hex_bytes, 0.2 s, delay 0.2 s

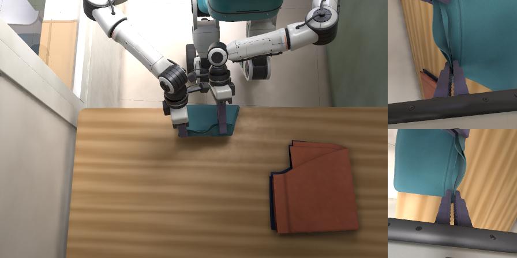R -34 1094 274, 8 94 -33, 12 -34 -93, 7. L 97 1108 290, 9 69 -71, -14 72 68, 6. Base. Camera 1193, 0 97 25, 100 0 0

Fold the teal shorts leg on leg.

800800800800800800F00800800800800800800F7D906800800
